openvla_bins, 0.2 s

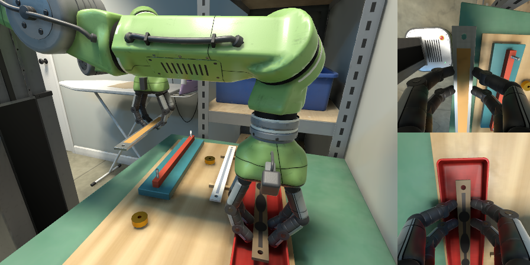R 96 146 335, -1 95 31, -96 -9 26, 19, tips 18 -17 145, 18 18 146, -18 18 146, -18 -17 146. L -130 -29 635, 1 93 36, 96 9 -25, 24, tips 18 19 145, 18 -21 146, -18 -21 146, -18 20 145. Base. Camera 297, -1 -93 -37

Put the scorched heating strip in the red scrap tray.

128 124 127 128 128 128 43 128 125 128 128 130 128 128 130 128 128 127 128 128 128 128 128 128 128 20 128 128 128 128 128 128 128 128 128 128 128 128 128 128 128
